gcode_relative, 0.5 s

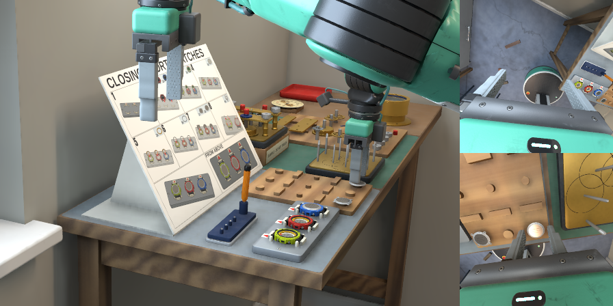R 372 -375 39, 0 0 -100, -22 -98 0, 42. L 629 216 309, 0 0 -100, 0 -100 0, 110. Base. Camera 373 1141 545, 17 -94 -30, -98 -19 4

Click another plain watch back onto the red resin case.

T1 G91 G1 X-0.2 Y1.1 Z-1.4
